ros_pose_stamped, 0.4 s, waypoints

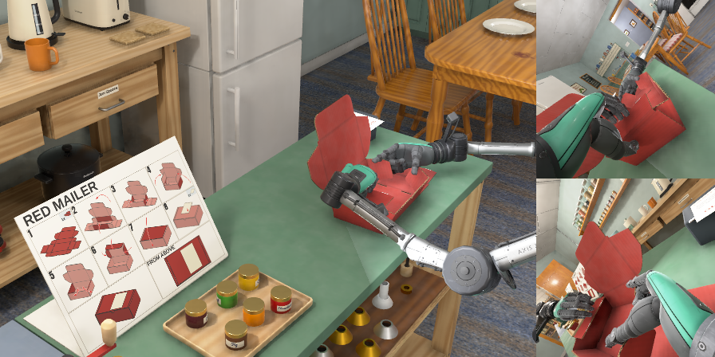R 610 -116 895, -2 100 -7, 100 2 0, 67, tips 16 -10 124, 17 101 126, 6 44 74, -10 40 66, -22 39 60. L 610 77 896, 24 -47 -85, 8 88 -46, 47, tips 15 -16 125, 21 -78 125, 4 -78 125, -12 -78 121, -28 -80 109. Base. Camera 7 1441 1805, 47 -73 -50, -84 -55 1
right_pose: {position: {x: 0.6098, y: -0.1158, z: 0.8950}, orientation: {x: -0.512, y: -0.522, z: -0.479, w: 0.486}}
right_gripper: {position: 0.0668}
right_thumb: {thumb_x: 0.0161, thumb_y: -0.0096, thumb_z: 0.1239}
right_index: {index_x: 0.0171, index_y: 0.1006, index_z: 0.1255}
right_middle: {middle_x: 0.0060, middle_y: 0.0438, middle_z: 0.0740}
right_ring: {ring_x: -0.0098, ring_y: 0.0401, ring_z: 0.0660}
right_little: {little_x: -0.0216, little_y: 0.0392, little_z: 0.0597}
left_pose: {position: {x: 0.6099, y: 0.0775, z: 0.8960}, orientation: {x: 0.008, y: 0.962, z: -0.241, w: 0.125}}
left_gripper: {position: 0.0472}
left_thumb: {thumb_x: 0.0149, thumb_y: -0.0157, thumb_z: 0.1248}
left_index: {index_x: 0.0213, index_y: -0.0778, index_z: 0.1252}
left_middle: {middle_x: 0.0044, middle_y: -0.0781, middle_z: 0.1248}
left_ring: {ring_x: -0.0120, ring_y: -0.0776, ring_z: 0.1214}
left_little: {little_x: -0.0276, little_y: -0.0801, little_z: 0.1092}
base: {forward: 0.0000, left: 0.0000, turn_left: 0.000}

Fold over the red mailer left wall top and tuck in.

right_pose: {position: {x: 0.6099, y: -0.1155, z: 0.8903}, orientation: {x: -0.514, y: -0.520, z: -0.476, w: 0.488}}
right_gripper: {position: 0.0694}
right_thumb: {thumb_x: 0.0147, thumb_y: -0.0098, thumb_z: 0.1238}
right_index: {index_x: 0.0130, index_y: 0.1051, index_z: 0.1237}
right_middle: {middle_x: 0.0060, middle_y: 0.0438, middle_z: 0.0741}
right_ring: {ring_x: -0.0098, ring_y: 0.0400, ring_z: 0.0652}
right_little: {little_x: -0.0214, little_y: 0.0393, little_z: 0.0598}
left_pose: {position: {x: 0.6102, y: 0.0766, z: 0.8943}, orientation: {x: 0.010, y: 0.964, z: -0.234, w: 0.124}}
left_gripper: {position: 0.0458}
left_thumb: {thumb_x: 0.0153, thumb_y: -0.0168, thumb_z: 0.1248}
left_index: {index_x: 0.0211, index_y: -0.0777, index_z: 0.1251}
left_ring: {ring_x: -0.0120, ring_y: -0.0778, ring_z: 0.1214}
left_little: {little_x: -0.0275, little_y: -0.0803, little_z: 0.1092}
base: {forward: -0.0003, left: 0.0000, turn_left: 0.000}
